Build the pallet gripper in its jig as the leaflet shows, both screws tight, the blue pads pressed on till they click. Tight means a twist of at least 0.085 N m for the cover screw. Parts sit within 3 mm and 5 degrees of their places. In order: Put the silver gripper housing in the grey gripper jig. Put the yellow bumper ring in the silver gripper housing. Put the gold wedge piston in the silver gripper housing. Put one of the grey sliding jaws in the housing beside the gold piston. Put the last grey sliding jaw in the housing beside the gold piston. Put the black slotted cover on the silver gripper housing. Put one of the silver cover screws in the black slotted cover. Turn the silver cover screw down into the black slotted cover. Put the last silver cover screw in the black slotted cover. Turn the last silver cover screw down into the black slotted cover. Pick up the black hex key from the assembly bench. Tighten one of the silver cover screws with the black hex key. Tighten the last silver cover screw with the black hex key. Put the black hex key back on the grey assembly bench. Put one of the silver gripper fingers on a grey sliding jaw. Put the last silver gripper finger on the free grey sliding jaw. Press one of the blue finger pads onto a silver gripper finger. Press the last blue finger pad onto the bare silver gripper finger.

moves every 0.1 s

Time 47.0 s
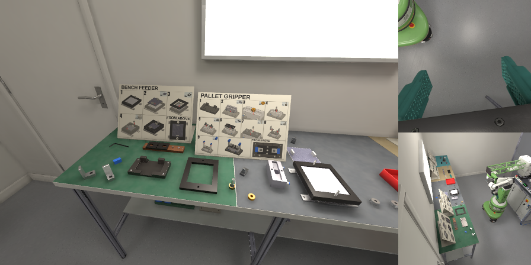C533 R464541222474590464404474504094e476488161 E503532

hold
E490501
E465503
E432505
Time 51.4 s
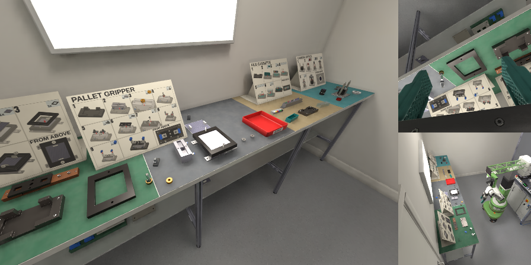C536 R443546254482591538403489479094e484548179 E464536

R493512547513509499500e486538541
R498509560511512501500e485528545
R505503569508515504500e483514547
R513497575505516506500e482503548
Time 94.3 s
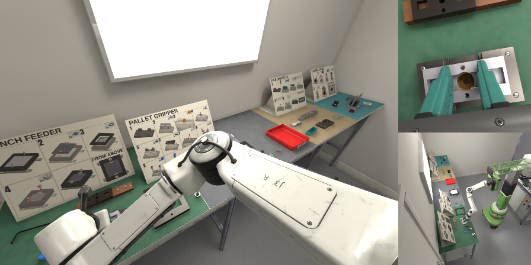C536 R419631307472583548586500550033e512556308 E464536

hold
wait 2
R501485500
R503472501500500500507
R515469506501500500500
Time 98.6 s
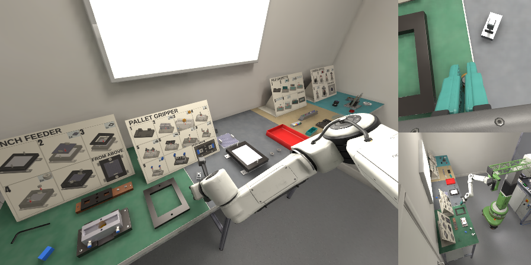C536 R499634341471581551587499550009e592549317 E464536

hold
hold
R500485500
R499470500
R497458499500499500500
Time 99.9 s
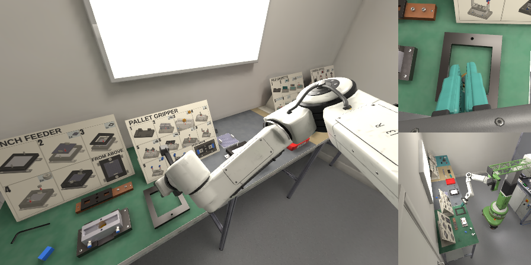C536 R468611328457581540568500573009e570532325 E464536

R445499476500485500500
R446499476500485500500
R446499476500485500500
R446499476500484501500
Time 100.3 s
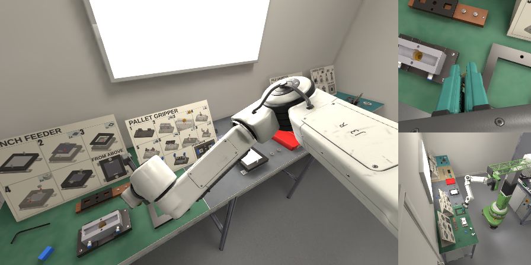C536 R445612318450581530550499587009e550531325 E464536

R447499476500484501500
R449499477500485500500
R453501479500487500500
R466510485500491501500
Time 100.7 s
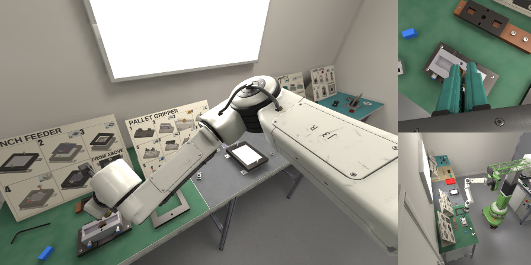C536 R423612308444581518530500595009e531530321 E464536

R481520491500495501500
R493521496
R499516499500499500500
R501509500
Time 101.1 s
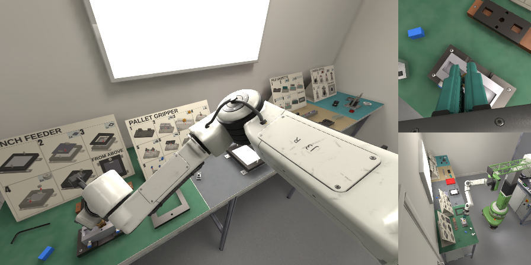C536 R418620305443581515525500597009e526537319 E464536

hold
hold
R501499500
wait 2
R500502499
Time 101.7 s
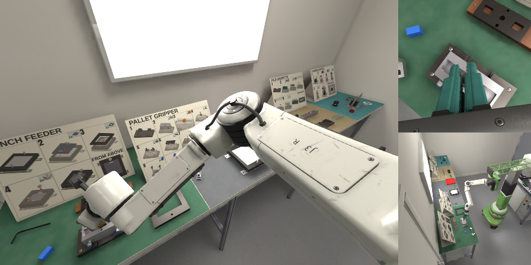C536 R418620305443581515525500597009e526538319 E464536

R500504499
R500505499
R500504499
hold
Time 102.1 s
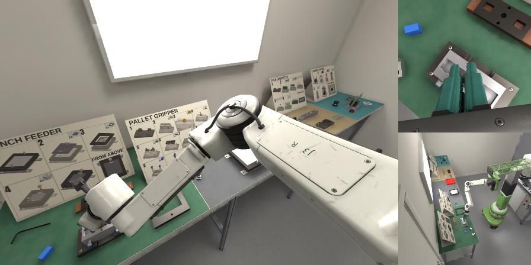C536 R418623305443581515525500597009e526540319 E464536

hold
hold
R500504500
R500509500
R500511499
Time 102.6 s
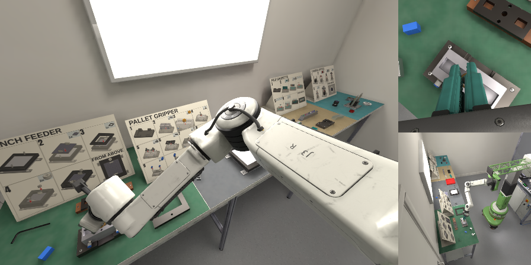C536 R418625305443581515525500597009e526541319 E464536

R500509500
R500505500
hold
hold
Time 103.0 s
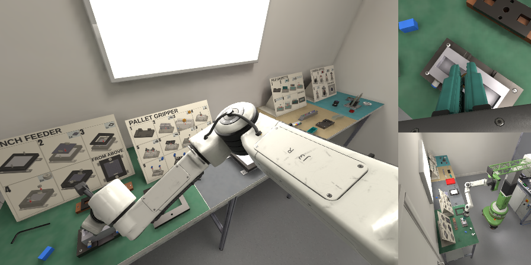C536 R418627305443581515525500597009e526544318 E464536

R501500500500500500514
R501500500500500500510
hold
hold
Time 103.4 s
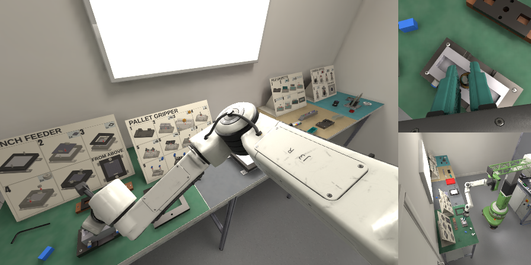C536 R418627305443581515525500597021e526544318 E464536

hold
hold
hold
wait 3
R502488501500501500500
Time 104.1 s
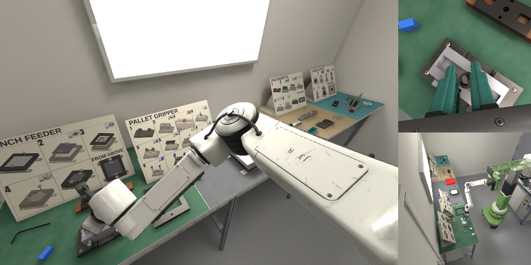C536 R418627305443581515525500597019e526544318 E464536

R506478503500502499525
R519478508499505497500
R533487513498509496500
R543494518498511495500
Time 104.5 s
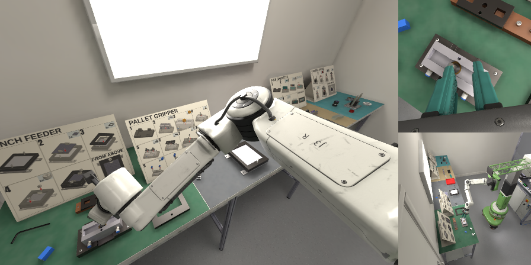C536 R428619309448583519534500594028e531536321 E464536

R547499520498512494500
R549501520497513494500
R550501520497514494500
R550500520497513494500
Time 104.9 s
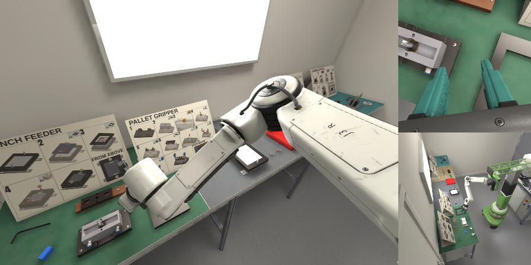C536 R449620318459588524552500586044e545531324 E464536

R549500520496513494500e530482503
R549501520496513494500
R549500519496513494500
R548501518496513495500
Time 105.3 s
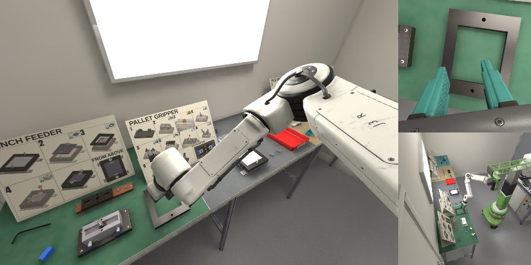C536 R470620327471592526567500574044e559525325 E464536

R545500517496512496500
R538500514496510496500
R530500512497508497500
R521500509498506498500
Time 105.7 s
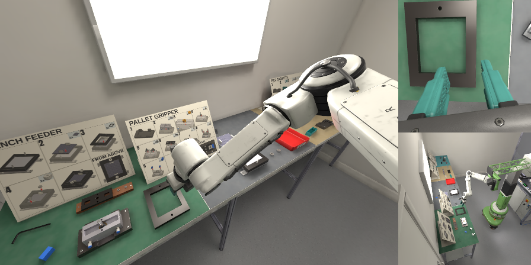C536 R485621333479595525577500564044e570521324 E464536

R515500505499504498500
R507499502
hold
R500500500
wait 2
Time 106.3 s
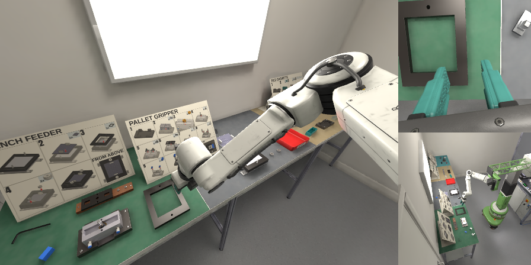C536 R487621334481595525578499562044e572520324 E464536

B501497500
B506489500
B512479500
B518469500
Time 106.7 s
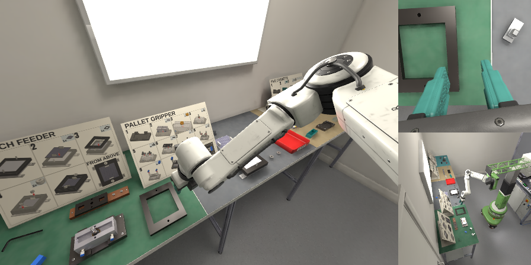C536 R487621334481595525578499562044e571520322 E464536

B523461500
B526454500
B529449500
B531447500
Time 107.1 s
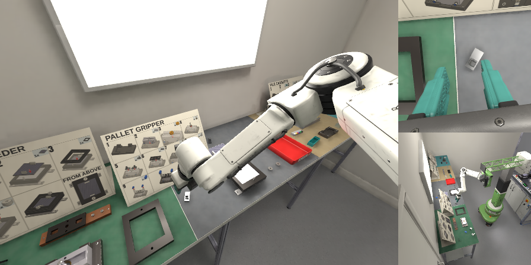C536 R487621334481595525578499562044e570520321 E464536

B531447500
B529450500
B525455500
B521463500
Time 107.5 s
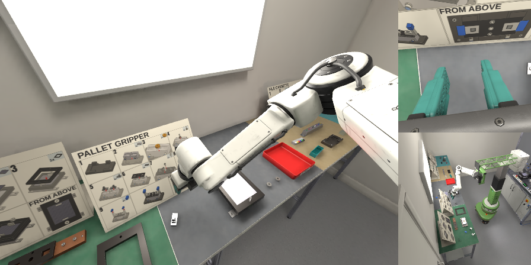C536 R487621333481595525578500562044e571520322 E464536

B516473500
B510483500
R500499499
B501498499
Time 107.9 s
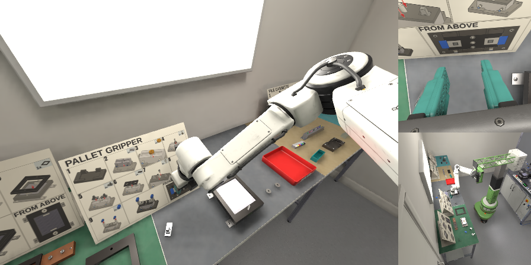C536 R487621334481595525578500562044e572520324 E464536

B500499500
B501498500
B502497500
B502497500
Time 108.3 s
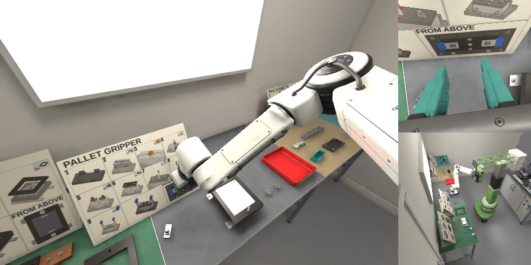C536 R487621334481595525578499562044e572520324 E464536

B502496500
B503495500
B503494500
B504493500
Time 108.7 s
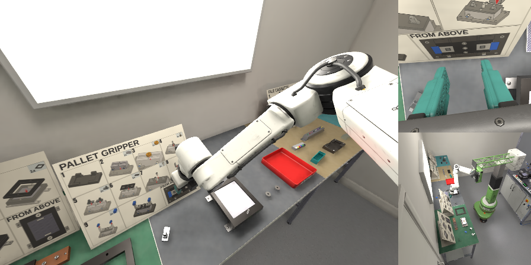C536 R487621334481595525578499562044e572520324 E464536

B504493500
B504493500
B505492500
B505491500
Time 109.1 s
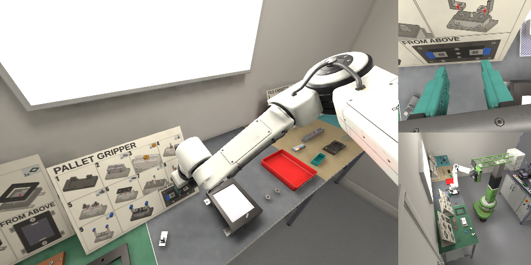C536 R487621334481595525578499562044e572520323 E464536

B505491500
B505491500
B505491500
B505491500
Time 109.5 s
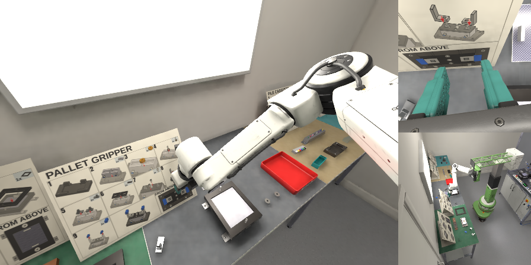C536 R487621334481595525578499562044e572520323 E464536

B505491500
B505491500
B505491500
B505492500
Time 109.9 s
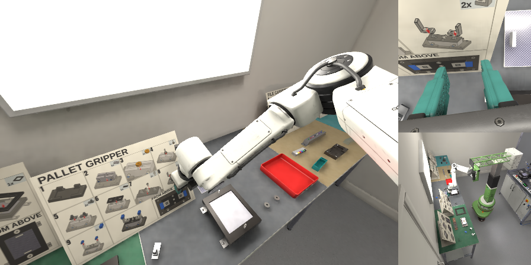C536 R487621334481595525578499562044e572520323 E464536

B505493500
B504493500
B504493500
B504494500
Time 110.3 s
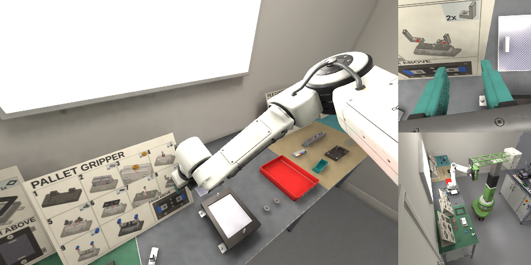C536 R487621334481595525578499562044e572520324 E464536

B503495500
B502495500
B502496500
B502497500
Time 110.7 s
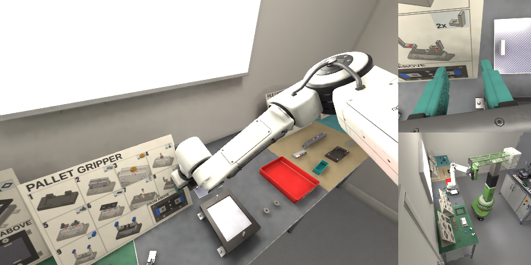C536 R487621334481595525578499562044e572520324 E464536

hold
hold
hold
hold
B501499500
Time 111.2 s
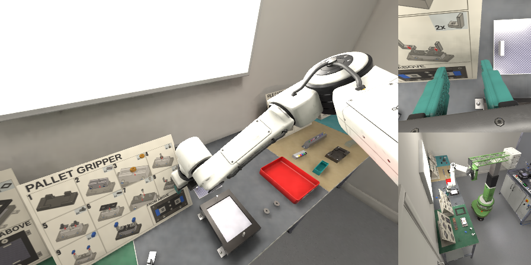C536 R487621334481595525578499562044e572520324 E464536

hold
B500499500
B501498500
hold
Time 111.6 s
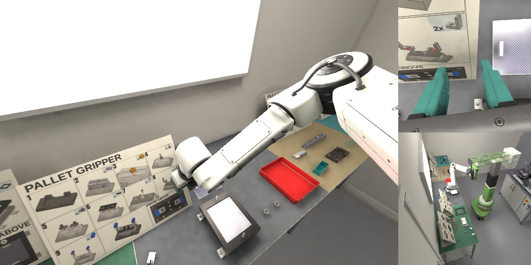C536 R487621334481595525578499562044e572520324 E464536

B501498500
B501497500
B501497500
B502497500
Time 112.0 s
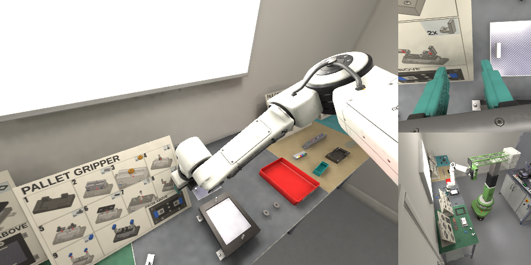C536 R487621334481595525578499562044e572520324 E464536

B502497500
B502497500
B502497500
B502496500
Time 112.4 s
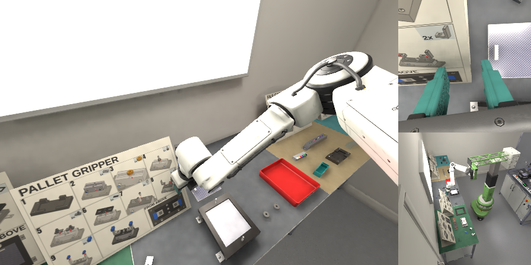C536 R487621334481595525578499562044e572520324 E464536

B502496500
B502496500
B503496500
B503496500
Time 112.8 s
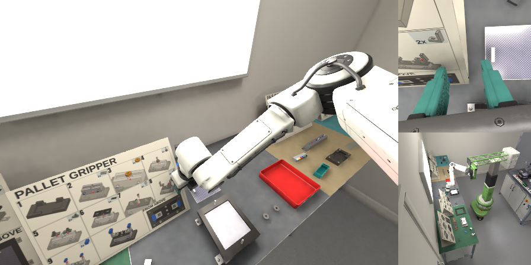C536 R487620333481595525578500562044e572520324 E464536

B503495500
B502495500
B502496500
B503496500
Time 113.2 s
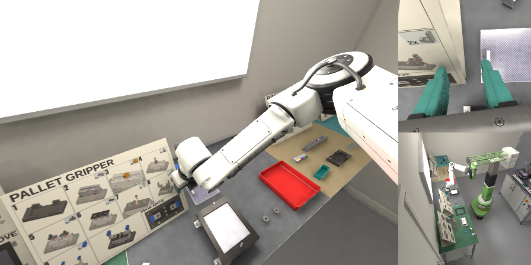C536 R487620334481595525578499562044e572520324 E464536

B503495500
B503495500
B503495500
B502495500
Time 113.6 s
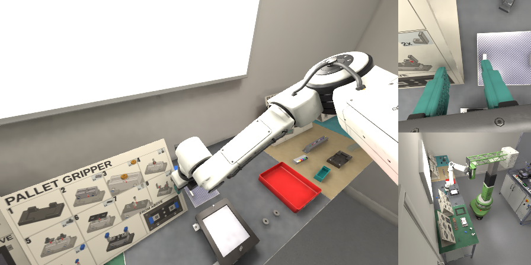C536 R487620334481595525578500562044e572520324 E464536

B502496500
B503496500
B503496500
B502496500
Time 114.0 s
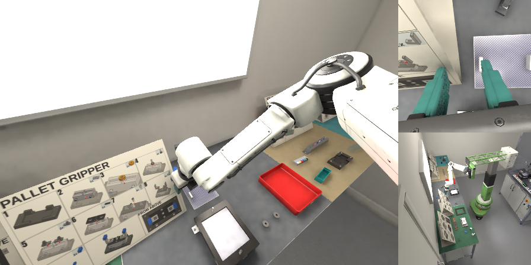C536 R487621334481595525578499562044e572520324 E464536

B502496500
B502496500
B502496500
B502497500
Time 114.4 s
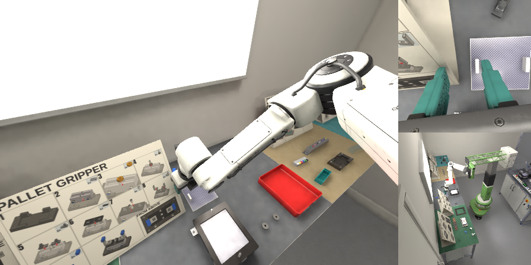C536 R487621334481595525578499562044e572520324 E464536

B502497500
B502497500
B502497500
B501497500
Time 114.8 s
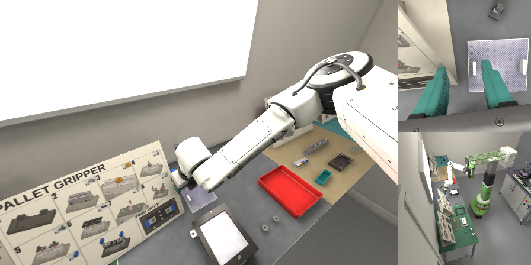C536 R487620334481595525578499562044e572520324 E464536

B501498500
B501498500
hold
B501499500
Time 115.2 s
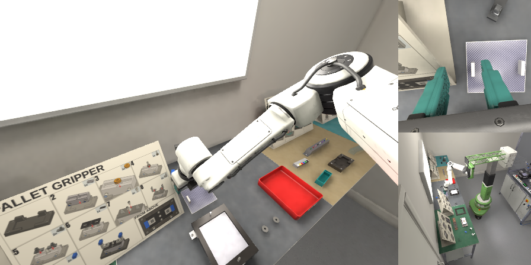C536 R487621334481595525578500562044e572520324 E464536

hold
hold
B500499500
B502496500
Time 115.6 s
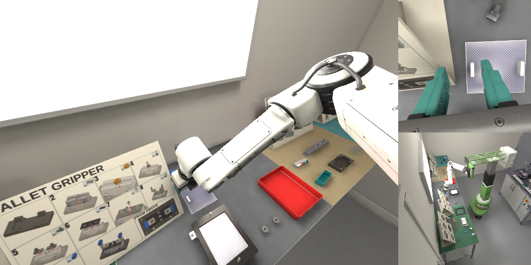C536 R487621334481595525578499562044e572520324 E464536

B508487500
B514475500
B518468500
B518469500
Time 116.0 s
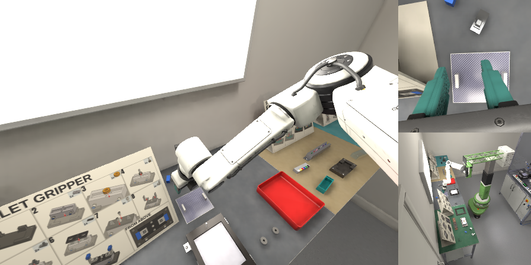C536 R487621334481595525578499562044e572520324 E464536

B513477500
hold
hold
hold
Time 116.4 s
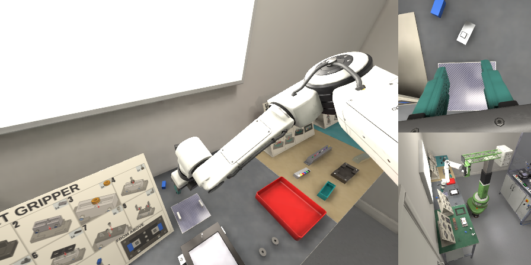C536 R487620334481595525578499562044e572520324 E464536

hold
hold
hold
hold
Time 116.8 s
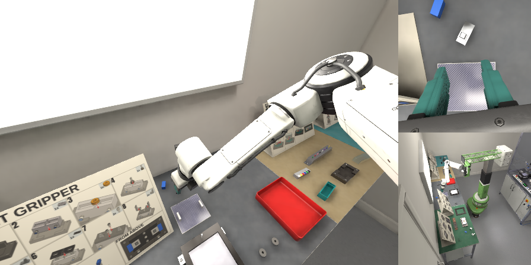C536 R487621334481595525578499562044e572520324 E464536

R497500505497507498500
R493501511493515496500
R488502517490523495500
R486502520488527494500
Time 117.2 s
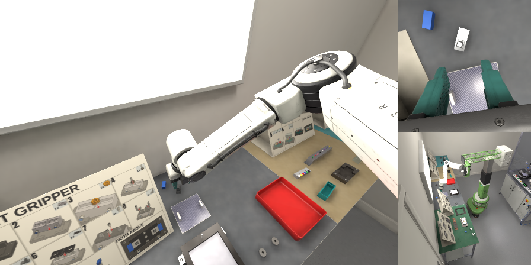C536 R484621339492598517591500541044e565520325 E464536

R485501520487528495500
R485502518487527496500
R489511513490521498500
R492520508493514499500
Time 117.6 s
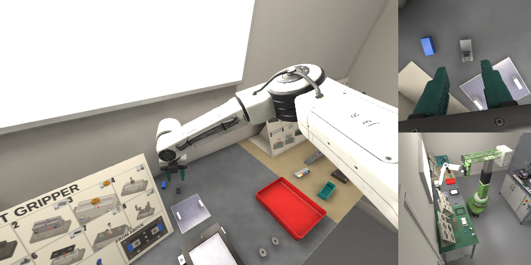C536 R478625346500600502600500508044e553525325 E464536

R497521504497507500500e490516500
R499516502
R500509500
R500503500500500500500
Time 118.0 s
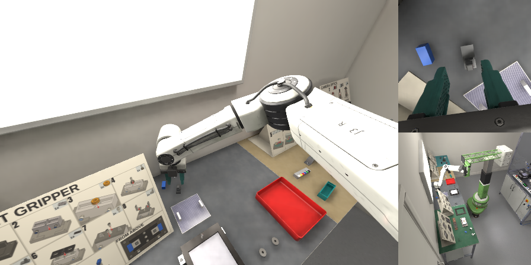C536 R478631346500600500600500504044e550531325 E464536

hold
hold
hold
R503506498
R505513496
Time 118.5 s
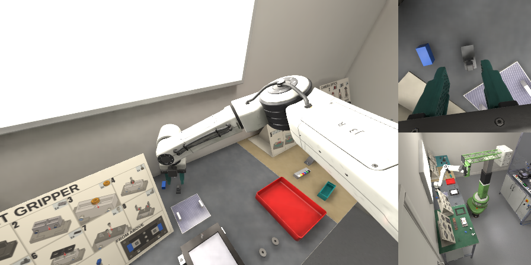C536 R478632346500600500600500504044e551531325 E464536

R505518495500501500500
R503517496
R502514498
R501509499
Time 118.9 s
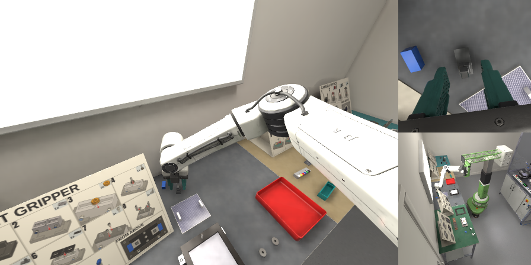C536 R480638345500600500600500503044e551536325 E464536

R500504500
Re498498500
hold
R500500500500500500460
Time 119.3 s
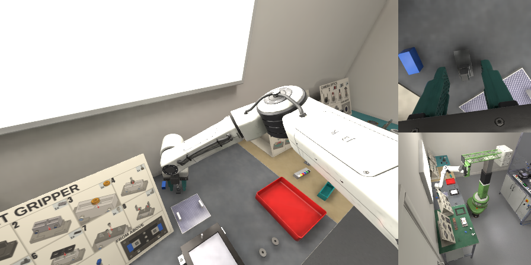C536 R479640345500600500600500503044e550536325 E464536

R501500500500500500460
R500500500500500500460
hold
hold
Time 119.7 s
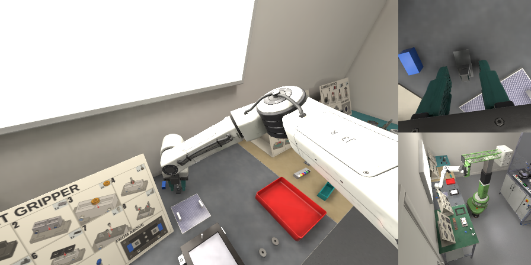C536 R479640345500600500600500503034e550537325 E464536

R501499500500500500466
hold
hold
hold
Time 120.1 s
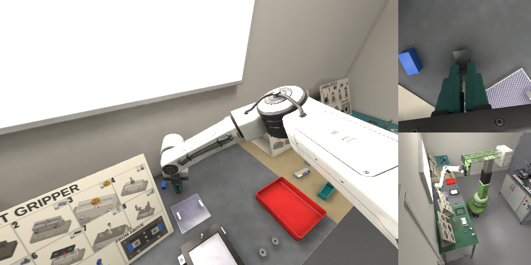C536 R480640345500600500600500503009e551536325 E464536

hold
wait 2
R500487500
R500473500
R500461500
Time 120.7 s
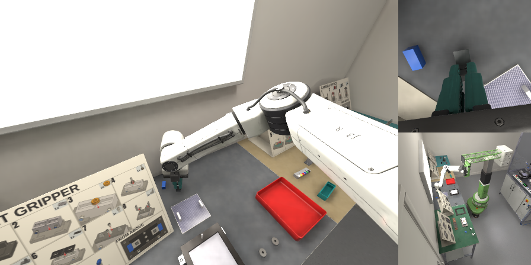C536 R480635345500600500600500503009e552533325 E464536

R500457498500501500500e508470500
R504460491500506500500e509467499
R509467483500513500500e514470498
R513481473499520500500e516479498
